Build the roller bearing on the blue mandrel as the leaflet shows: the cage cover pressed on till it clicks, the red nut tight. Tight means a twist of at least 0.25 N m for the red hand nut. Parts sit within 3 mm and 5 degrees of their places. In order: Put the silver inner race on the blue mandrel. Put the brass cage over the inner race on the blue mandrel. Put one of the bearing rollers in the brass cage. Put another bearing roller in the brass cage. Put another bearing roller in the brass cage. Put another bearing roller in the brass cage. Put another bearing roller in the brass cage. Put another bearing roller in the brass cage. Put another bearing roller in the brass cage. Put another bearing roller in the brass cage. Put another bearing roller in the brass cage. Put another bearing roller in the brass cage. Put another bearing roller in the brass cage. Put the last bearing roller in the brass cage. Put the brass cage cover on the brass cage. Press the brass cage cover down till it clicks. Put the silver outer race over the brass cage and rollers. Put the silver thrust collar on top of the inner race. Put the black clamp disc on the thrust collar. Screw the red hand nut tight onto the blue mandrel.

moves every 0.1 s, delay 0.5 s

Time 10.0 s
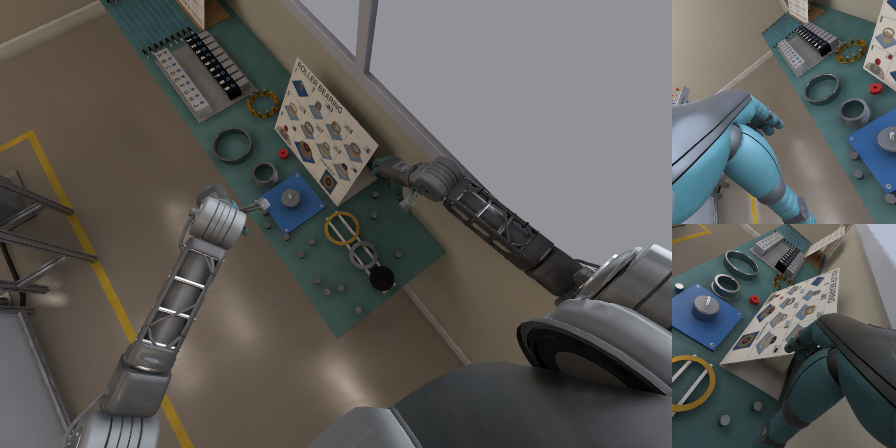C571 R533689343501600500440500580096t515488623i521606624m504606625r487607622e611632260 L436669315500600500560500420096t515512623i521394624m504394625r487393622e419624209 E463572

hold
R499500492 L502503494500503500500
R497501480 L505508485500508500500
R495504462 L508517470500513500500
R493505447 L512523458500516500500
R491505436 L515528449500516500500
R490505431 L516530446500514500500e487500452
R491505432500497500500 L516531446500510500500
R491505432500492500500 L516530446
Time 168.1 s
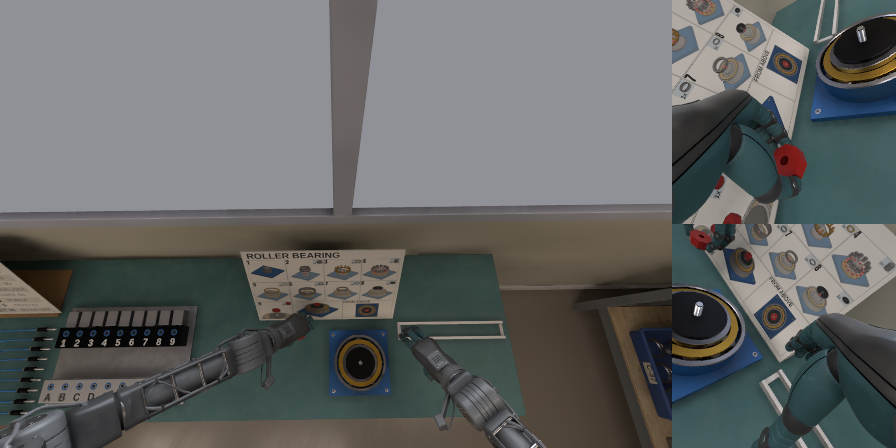C569 R559724243500600500448500585096t515486622i521608623m504608624r488609621e612619165 L479729257500600500422500438030t515477624i521431626m504432625r487438622e392632207 E500569

L563501472
L550503478
L533505485
L516504493
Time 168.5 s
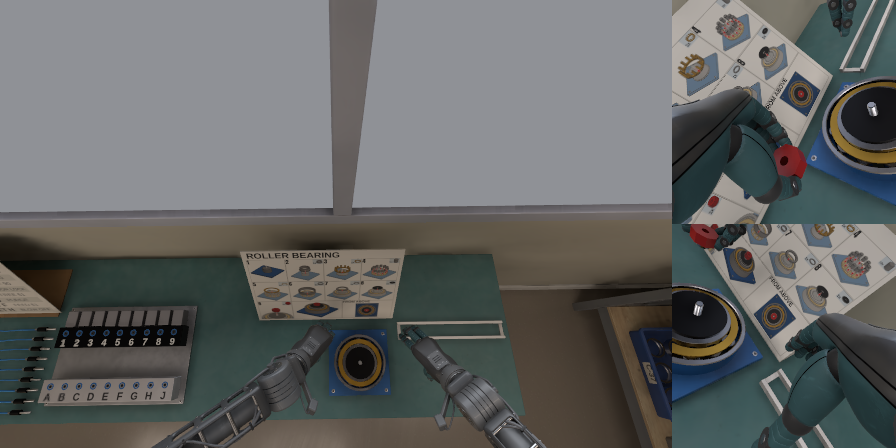C569 R559724243500600500448500585096t515486622i521608623m504608624r488609621e612619165 L501722247500600500445500416030t515477624i521431626m504432625r487438622e415640183 E500569

hold
hold
hold
L499502500
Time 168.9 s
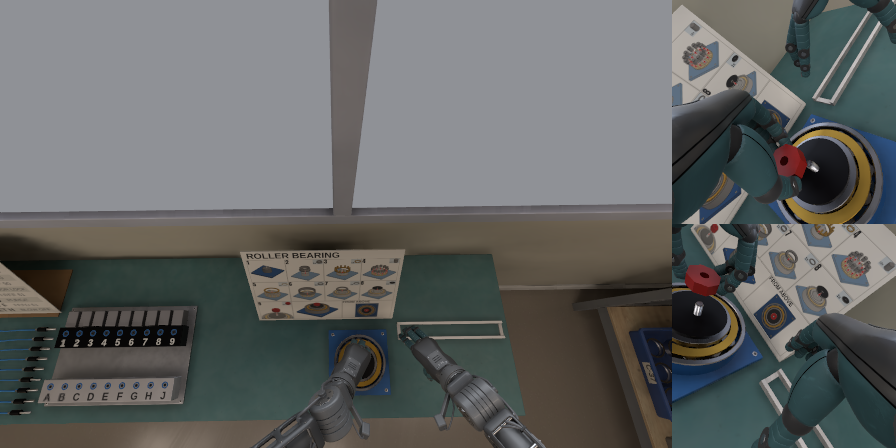C569 R559724243500600500448500585096t515486622i521608623m504608624r488609621e612619165 L521724238500600500449500414030t515477624i521431626m504432625r487438622e433642176 E500569

L498504500501500501500
hold
L499501500
hold
hold
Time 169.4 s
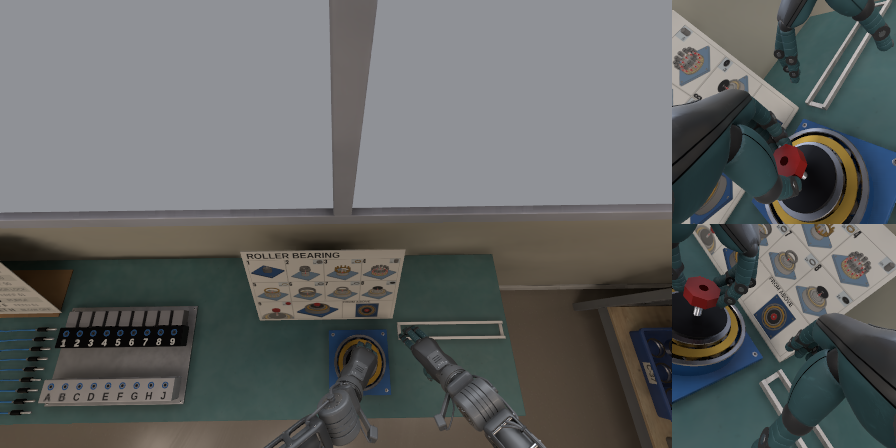C569 R559724243500600500448500585096t515486622i521608623m504608624r488609621e612619165 L522724238500600500449500414030t515477624i521431626m504432625r487438622e435642176 E500569

hold
L500501500
L500503500
L500505500
L500506500
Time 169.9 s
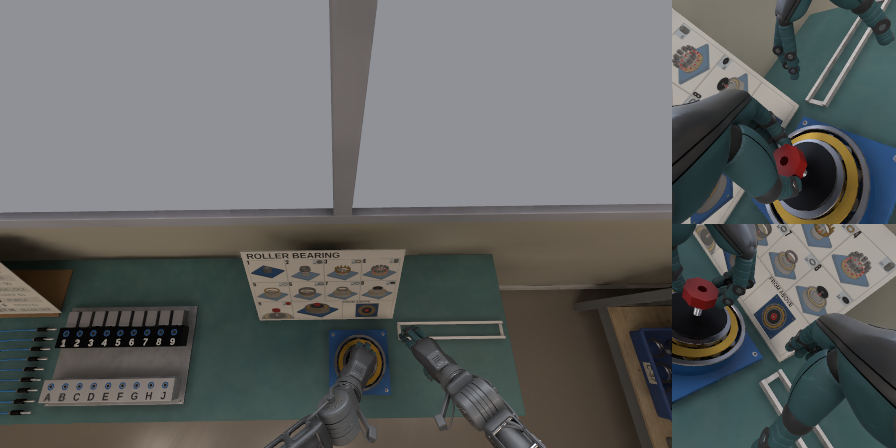C569 R559724243500600500448500585096t515486622i521608623m504608624r488609621e612619165 L522725238499600501449501414030t515477624i521431626m504432625r487438622e435642176 E500569

L500504500
hold
L500500500t504480495
hold
hold
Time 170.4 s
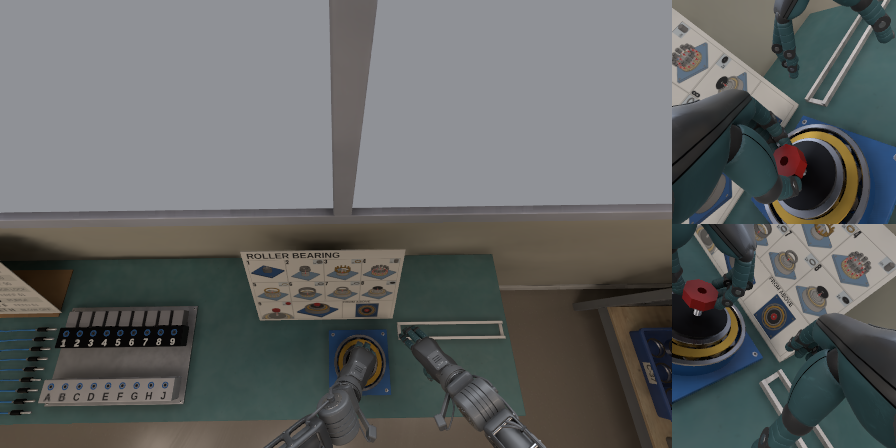C569 R559724243500600500448500585096t515486622i521608623m504608624r488609621e612619165 L522726238499600501449501414030t515477624i521431626m504432625r487438622e435642176 E500569

L500503500
L500506500
L500506500
L500504500500502500500
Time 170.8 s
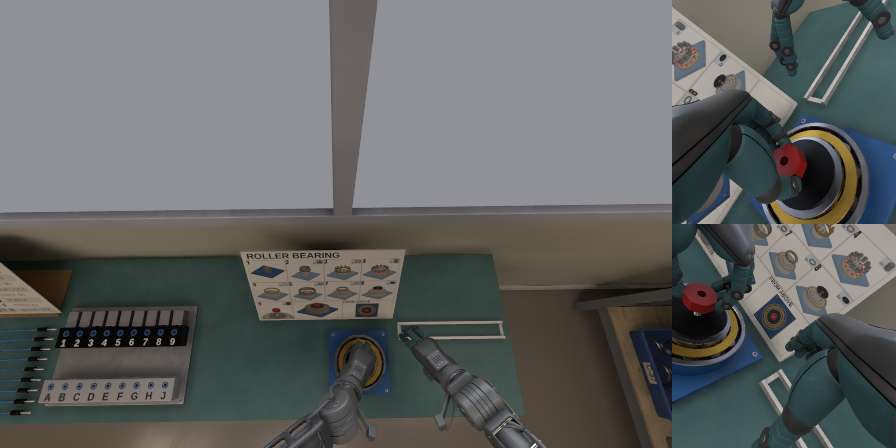C569 R559724243500600500448500585096t515486622i521608623m504608624r488609621e612619165 L522727238499600501449501414030t515477624i521431626m504432625r487438622e435642177 E500569

L500502499500509500500t501479495
L500502500500517500500
L500502500499523500500
L500502501499525500500
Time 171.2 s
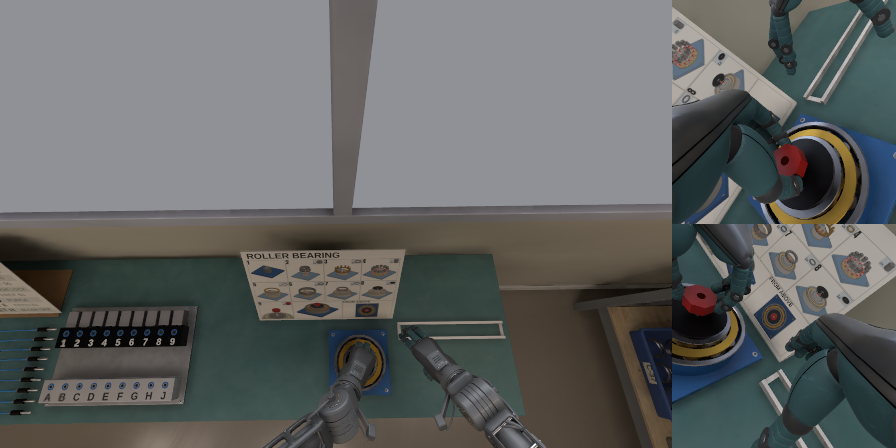C569 R559724243500600500448500585096t515486622i521608623m504608624r488609621e612619165 L522729238499600501449501414030t516477624i521431626m504433625r487438622e436642177 E500569

L500502501500518500500
hold
hold
hold
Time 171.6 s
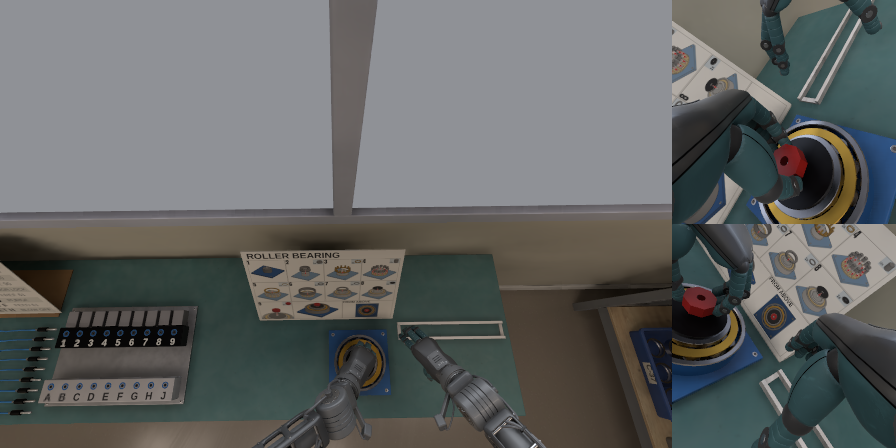C569 R559724243500600500448500585096t515486622i521608623m504608624r488609621e612619165 L522729238500600502436501423030t515477624i521431625m504433625r487438622e430644184 E500569

L499501500t501484496i499510497m501503499
Lt500494499i500504499m500501500
Lt500501500i500499500m500499500r500499500
Lt500503500i500497500m500497500r500496500
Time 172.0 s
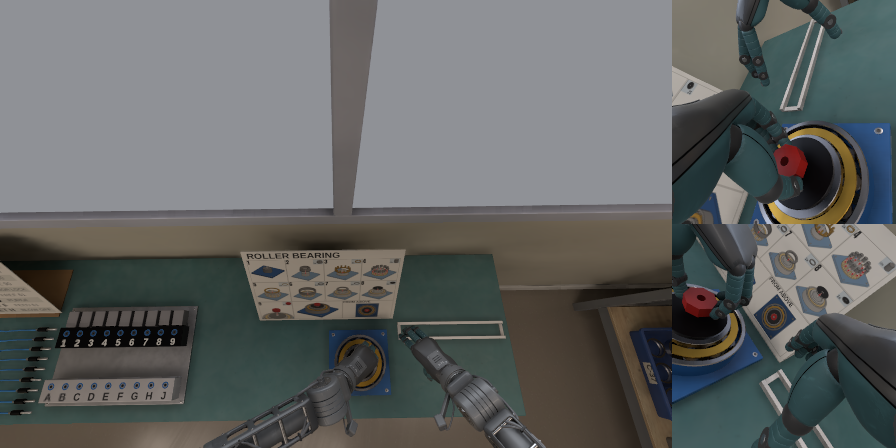C569 R559724243500600500448500585096t515486622i521608623m504608624r488609621e612619165 L522729238500600502422501437030t516478624i521431625m504433625r487438622e425645191 E500569

L500501500t500505500i500495500m500495500r500494500
L500500503t500509500i500491500m500488500r500489500
L502500515499499500500t500506500m500491500r500488500
L504500528499498500500t499502500i500496500m500495500r500489500e505505522
L513500530499498500500r500494500
L521500520500498500500
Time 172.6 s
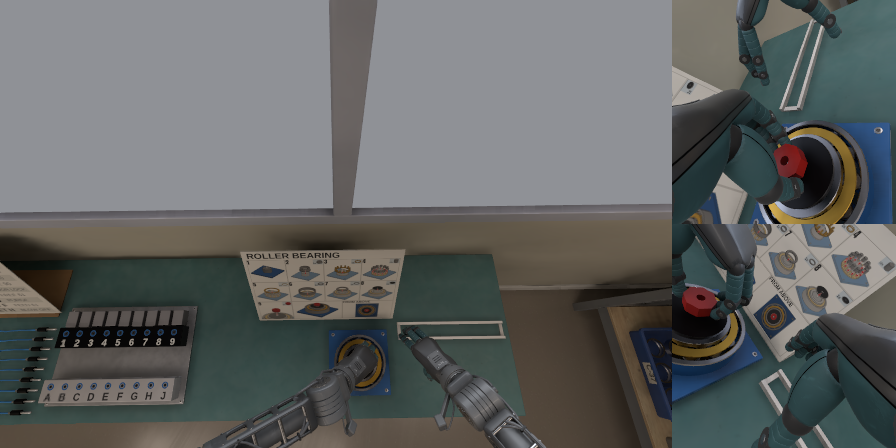C569 R559724243500600500448500585096t515486622i521608623m504608624r488609621e612619165 L522729238500600501422501437037t516480624i521428625m504430625r487434622e425645191 E500569

L527500505500498499500t501496500
L525500494500497499500t503496500
L519500482500497500500t507496501
L510501473499497500500t508499501
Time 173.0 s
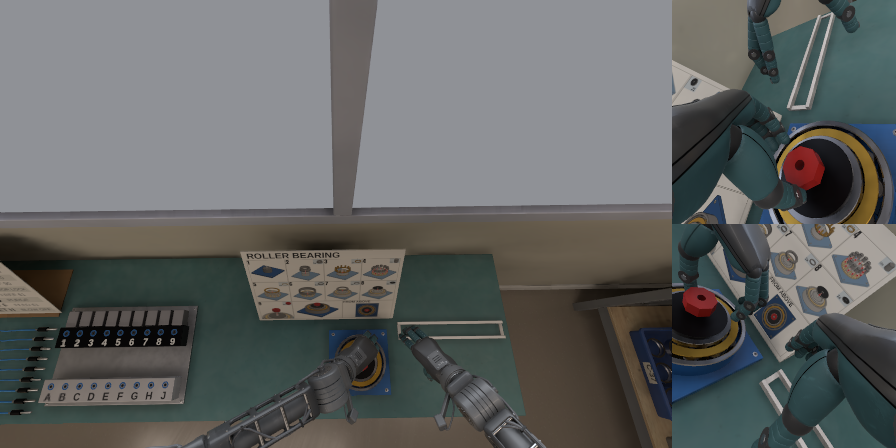C569 R559724243500600500448500585096t515486622i521608623m504608624r488609621e612619165 L523730246499600500424500436053t514489624i521421625m504421625r487421622e427647198 E500569

L494503472499497500500t508503501
L481503479500497500500t506507501
L473503491500497501500t502509500
L472503503500497501500t497510500
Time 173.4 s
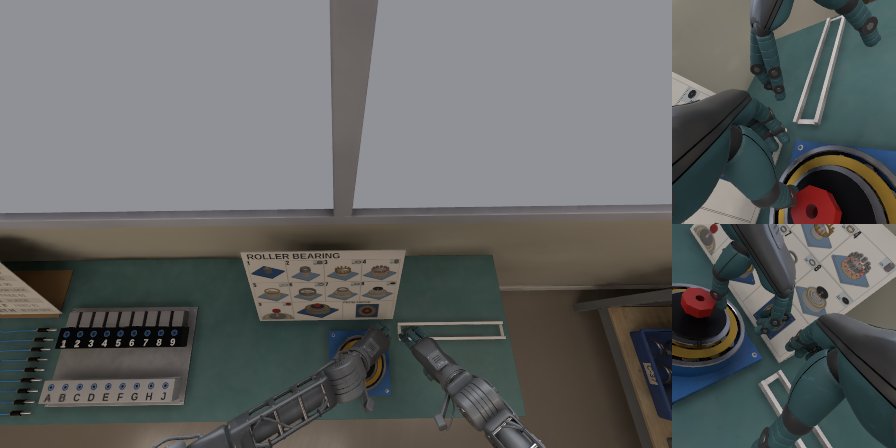C569 R559724243500600500448500585096t515486622i521608623m504608624r488609621e612619165 L533729247500600501425501433044t510480624i521421625m504421625r487421622e436648197 E500569

L478502516501497501500t494509500
L487501525501498500500t492505500
L502500527501498500500t491499500
L515500523501498500500t490492500
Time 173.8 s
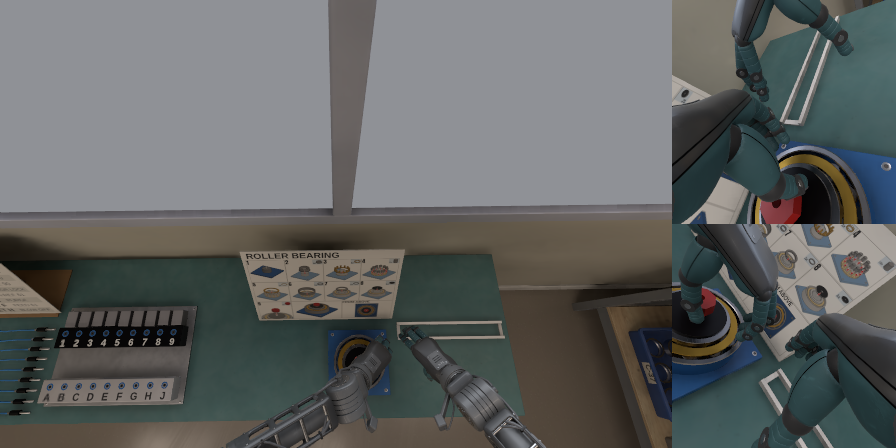C569 R559724243500600500448500585096t515486622i521608623m504608624r488609621e612619165 L529729239501600500428500430045t523481624i521421625m504421625r487421622e433646190 E500569

L525499510500497500500t493487500e522504507
L527499497500497499500t500485500
L520499483500497499500t507487501
L510501473t510493501
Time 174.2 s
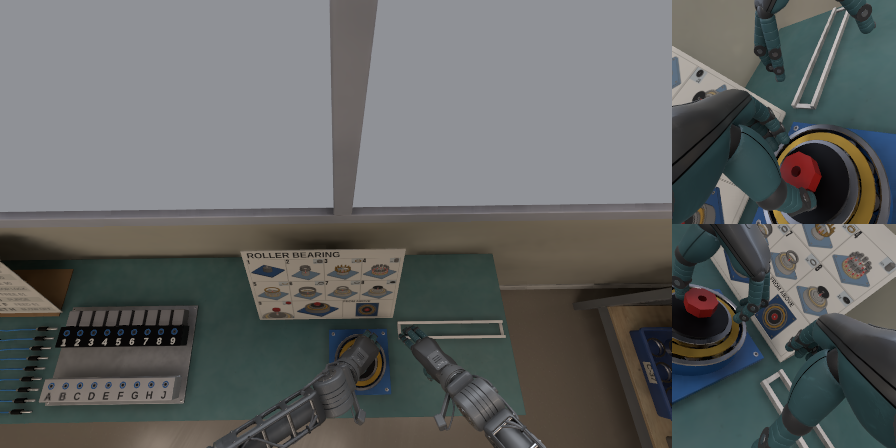C569 R557724240500600500447500585096t515486622i521608623m504608624r488609621e610619163 L521730243500600500431500428062t518498624i521421625m504421625r487421622e429647189 E500569

L494502472500497500500t510500501
L482503478500497501500t508506501
L473504489500497501500t504510501
L471504502500497501500t499513501
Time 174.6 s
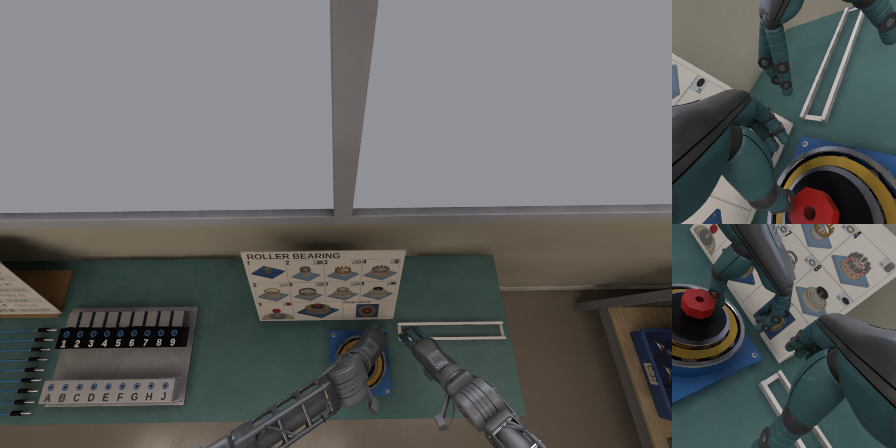C569 R559724243500600500448500585096t515486622i521608623m504608624r488609621e612619165 L532729248500600501433501426044t506480623i521421625m504421625r487421622e439647193 E500569

L477503517500497500500t495512501
L485502526500497501500t489509501
L499501529501498501500t487501500
L513500524501498500500t490492500
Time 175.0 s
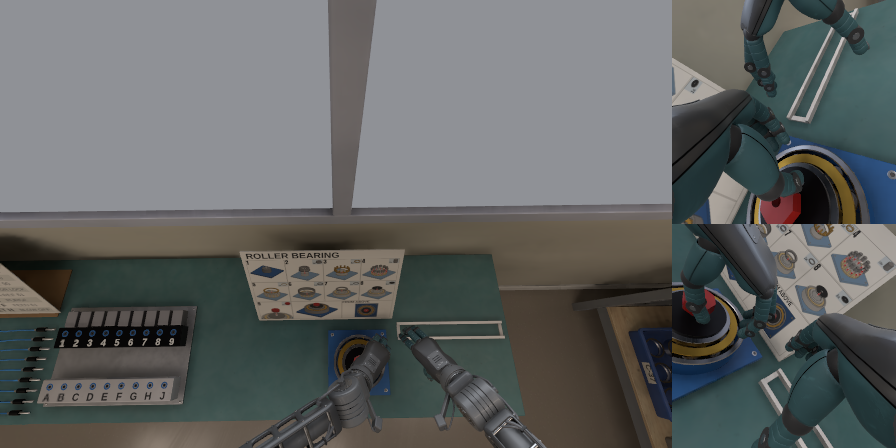C569 R559724243500600500448500585096t515486622i521608623m504608624r488609621e612619165 L529729239500600500436500423040t522476624i521421625m504421625r487421622e436646186 E500569

L524499511501498499500t493486500
L527499497500497499500t500485500
L522499482500497499500t507486501
L511501473500497500500t511493501e508495483
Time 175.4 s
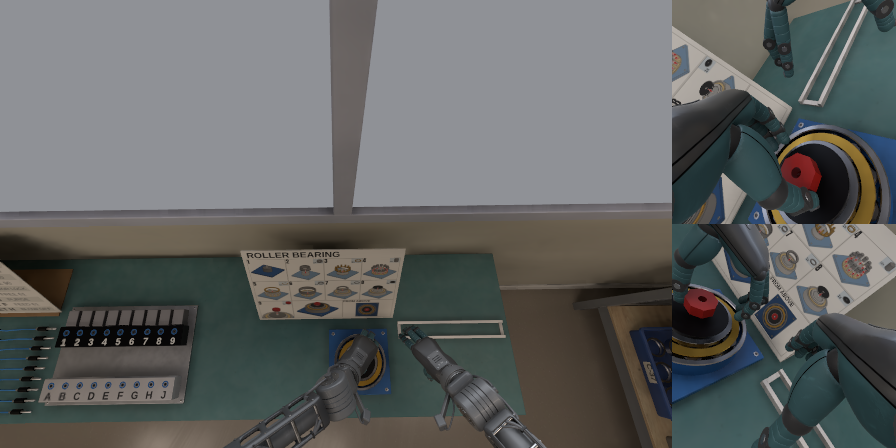C569 R557724240500600500447500585096t515486622i521608623m504608624r488609621e610619163 L520730243499600499440499420063t517499624i521421625m504421625r487421622e432646185 E500569

L494503471500497501500t511500501
L481503478500497501500t508506501
L473503489500497500500t504510501
L471503502500497501500t499513501
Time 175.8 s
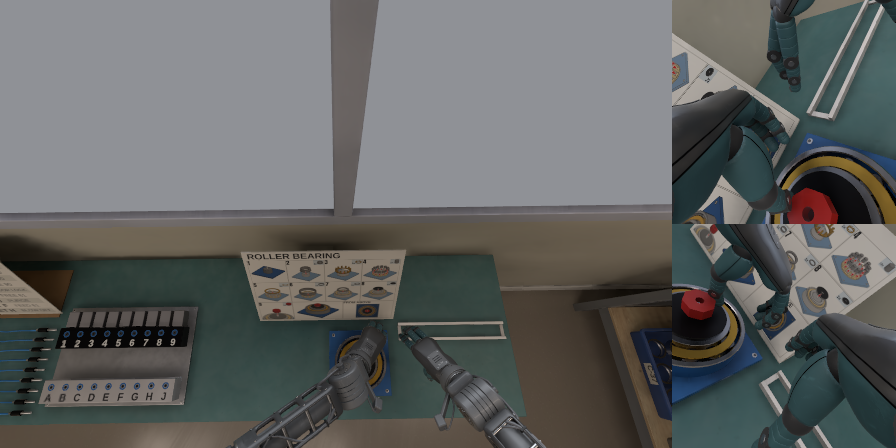C569 R559724243500600500448500585096t515486622i521608623m504608624r488609621e612619165 L532730248500600500441501419044t505480623i521421625m504421625r487421622e442647189 E500569

L477503516500497501500t494512501
L484502526t492510501
L498501529501498500500t490501501
L512500525501498500500t490491501
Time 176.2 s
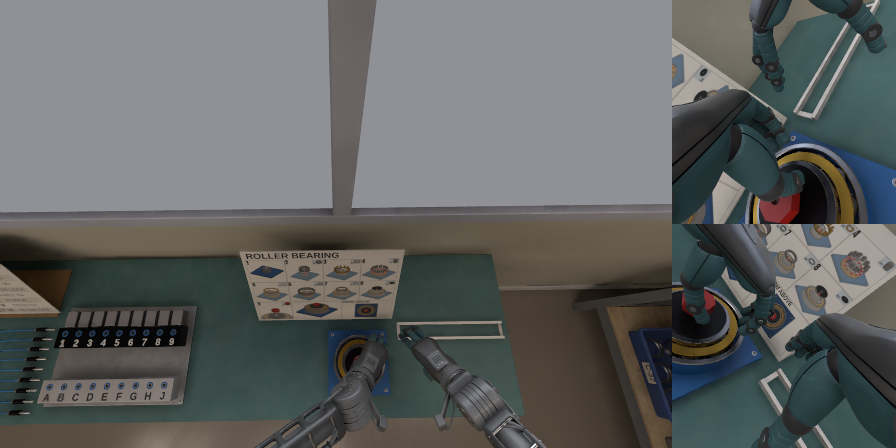C569 R559724243500600500448500585096t515486622i521608623m504608624r488609621e612619165 L528730240501600500444501417040t523476623i521421625m504421625r487421622e439645182 E500569

L525499512501497499500t490484500
L528498499501497499500t499480500
L523499483500497499500t507482500
L512501473500497500500t512491501e509495485
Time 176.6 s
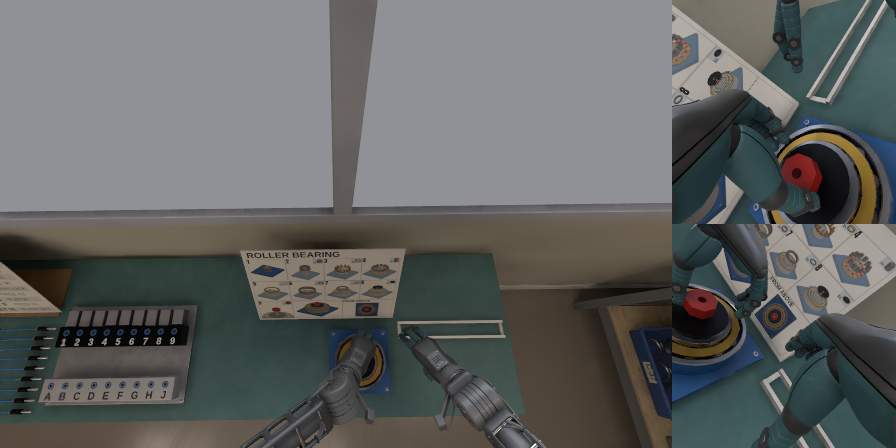C569 R557724240500600500447500585096t515486622i521608623m504608624r488609621e610619163 L520731243500600499448499415065t520501624i521421625m504421625r487421622e435645181 E500569

L495503471500496500500t511500501e496494482
L482503477t509507502
L473503489500497501500t505511502
L470504502500497501500t499514502
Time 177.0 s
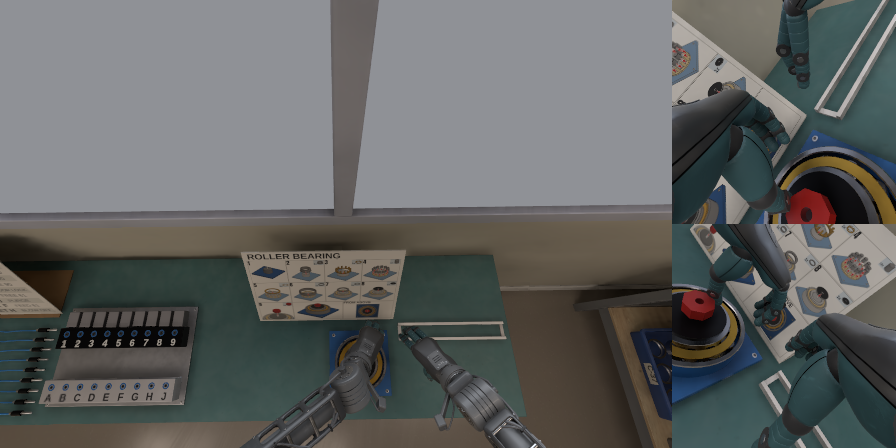C569 R559724243500600500448500585096t515486622i521608623m504608624r488609621e612619165 L531730249500600500450501414042t505478623i521421625m504421625r487421622e445646186 E500569

L477503516500497501500t493514501
L483503525t487511501
L497502529501498501500t485502500
L511500525501498500500t486490500
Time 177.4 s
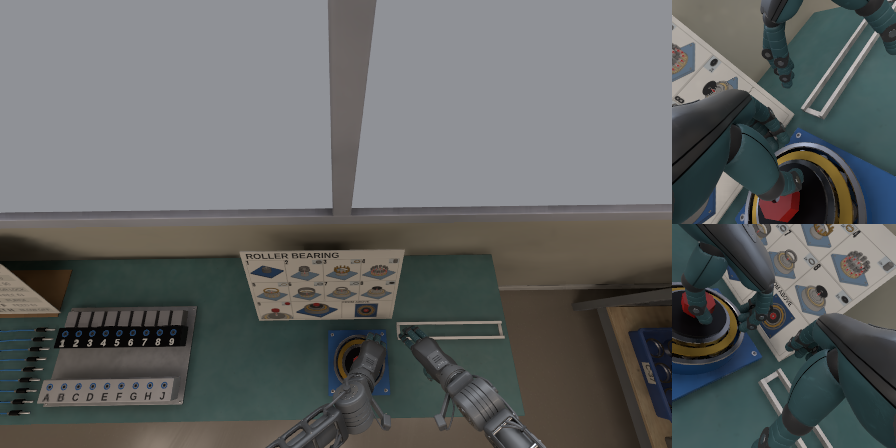C569 R559724243500600500448500585096t515486622i521608623m504608624r488609621e612619165 L527730240501600500453501411038t524474623i521421625m504421625r487421622e441644180 E500569

L524498513501497499500t492483500
L529498501501497499500t502483500
L527499494500497500500t509485501
L523501491500497500500t512493501e516501505
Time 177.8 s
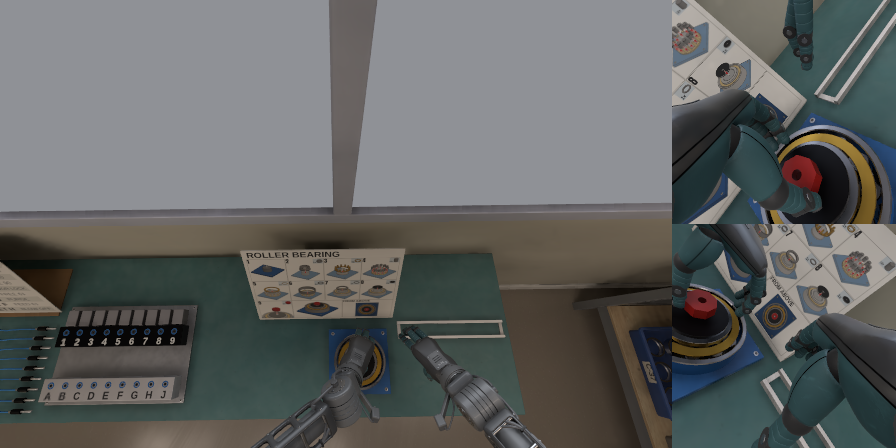C569 R557724240500600500447500585096t515486622i521608623m504608624r488609621e610619163 L519731243500600499457499410066t518502624i521421625m504421625r487421622e438645179 E500569

L514502487500496500500t509499501e506501505
L506500481t505503501e499499498
L495500472500497500500t502505501e492496485
L483500470500497500500t500505500e484494479
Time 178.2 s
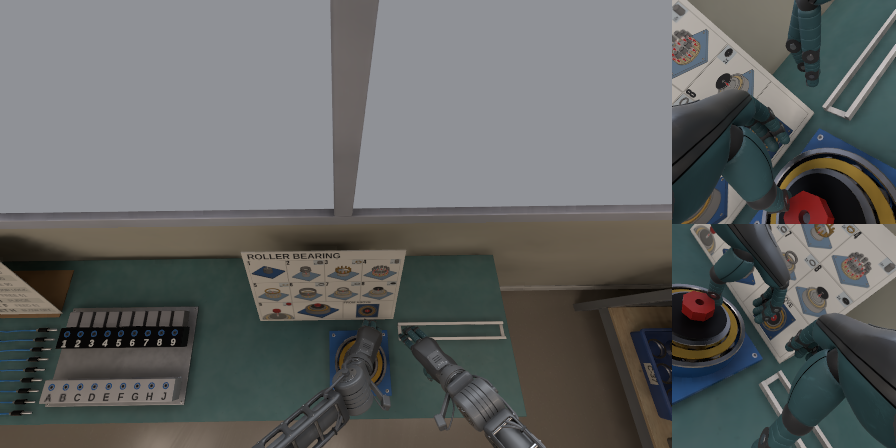C569 R559724243500600500448500585096t515486622i521608623m504608624r488609621e612619165 L530731250500600500459500409045t507481623i521421625m504421625r487421622e448645184 E500569

L472500481500497500500e476495482
L469498493500498500500
L478499501
hold
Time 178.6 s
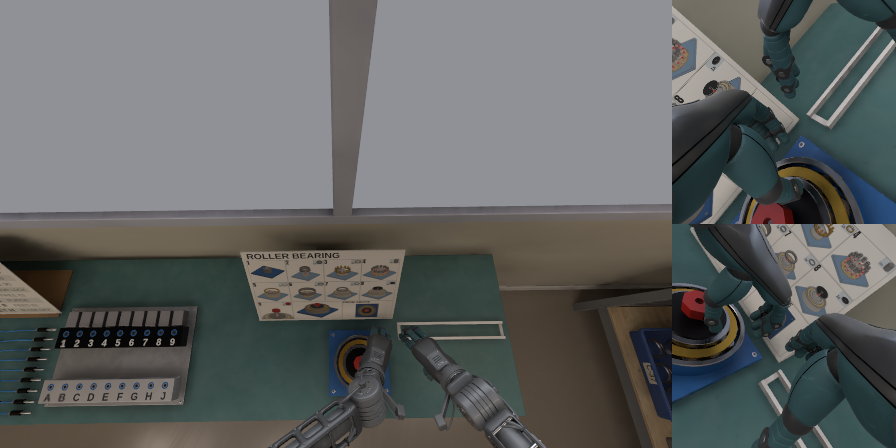C569 R559724243500600500448500585096t515486622i521608623m504608624r488609621e612619165 L533731242500600500463500407046t515482624i521421625m504421625r487421622e449645183 E500569

L500500500
hold
hold
L500499501500509500500t500495500i500505500m500505500r500505500
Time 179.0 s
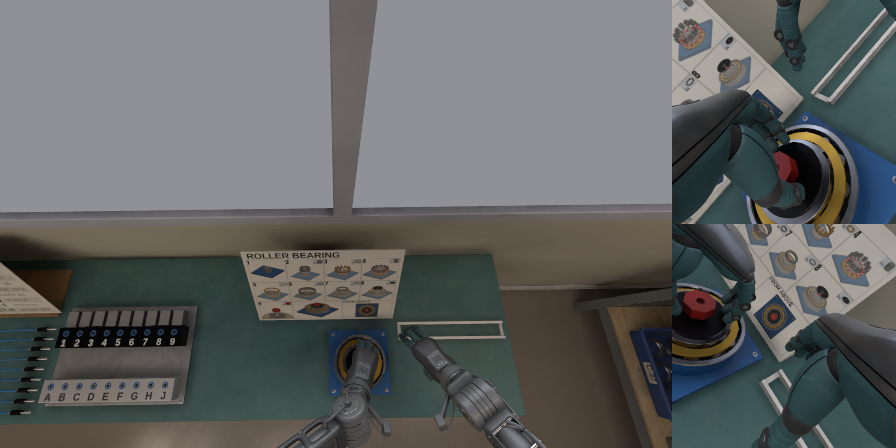C569 R559724243500600500448500585096t515486622i521608623m504608624r488609621e612619165 L523731238500600500466500406049t515485624i521421625m504421625r487421622e440643178 E500569

L500498501500517500500
L498499502500515500500i500505500m500505500r500505500
L500501500500507500500t500496500i500505500m500505500r500506500
Li500505500m500505500r500506500
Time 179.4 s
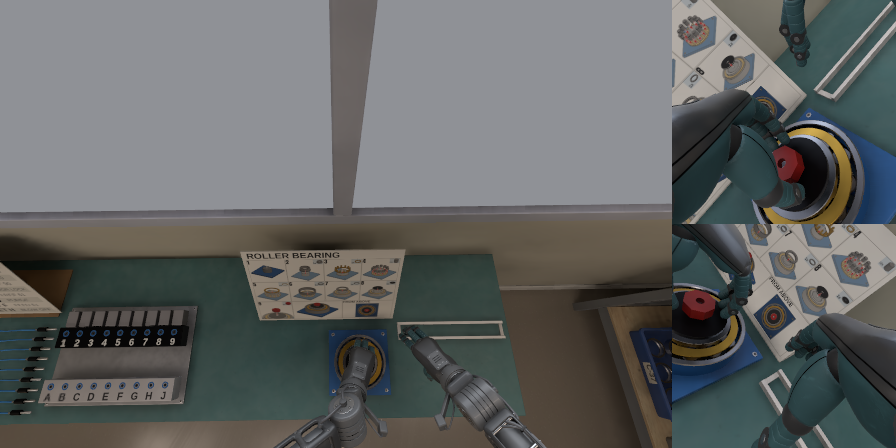C569 R559724243500600500448500585096t515486622i521608623m504608624r488609621e612619165 L523731238500600500466500406049t515485624i521421625m504421625r487421622e439643178 E500569

L501500500500502500500t500501500i500505500m500505500r500506500
L500500501500510500500i500506500m500505500r500506500
L500500501500520500500i500506500m501500500r500506500
L499500501500526500500t501491499i500504499m500501499
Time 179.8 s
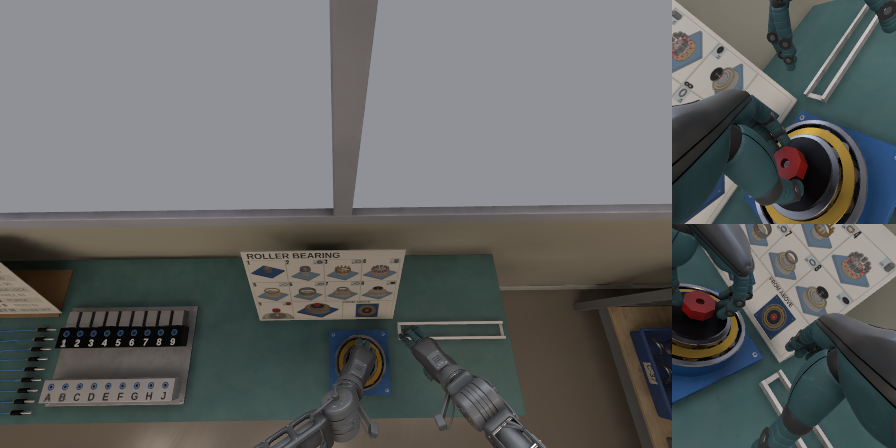C569 R559724243500600500448500585096t515486622i521608623m504608624r488609621e612619165 L522730238500600500451500413038t515481624i521427626m504427625r487427622e434644182 E500569

L499500500500527500500t502474494i499511496m500505498
L499500501499527500500t503460486i499518493m500511496
L500500502499527500500t502459484i499522492m501511496e477501553
L500499503500527499500t500460484i499524492m501513496r500501500
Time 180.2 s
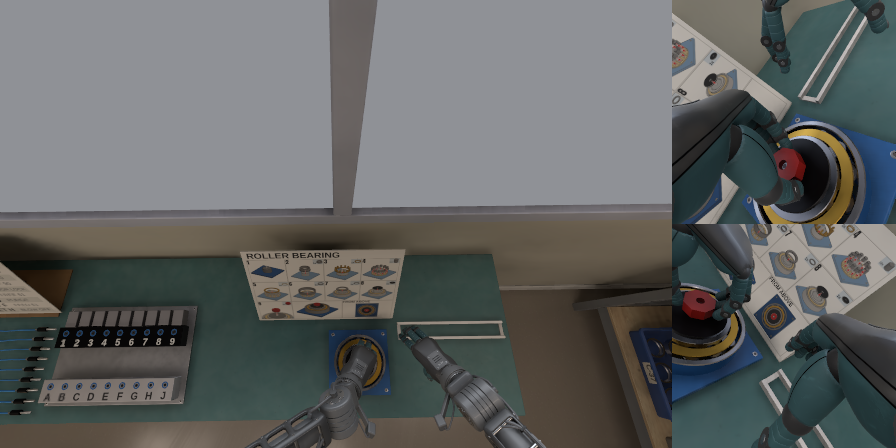C569 R559724243500600500448500585096t515486622i521608623m504608624r488609621e612619165 L523730238500600501439500420035t515482624i521432626m504432625r487435622e431645186 E500569

L501499503500527499500i499524491
L501499503500527500500t498461484r500501500
L501499503500528500500t497461484
L501499503499528500500
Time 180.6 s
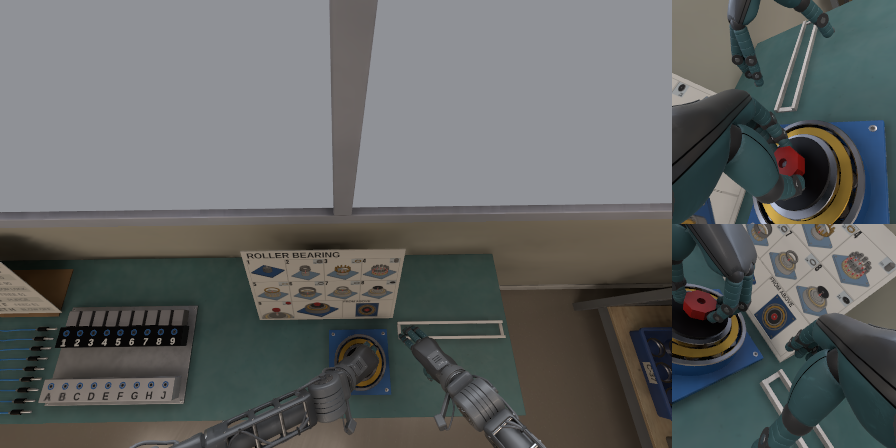C569 R559724243500600500448500585096t515486622i521608623m504608624r488609621e612619165 L522731237499600500415500448029t519477624i521433625m504433625r487437622e421646203 E500569

L501499503499528500500t494461483
L502499503499528500500
L502499503500528499500
L502498503500528500500t491461484e527472561
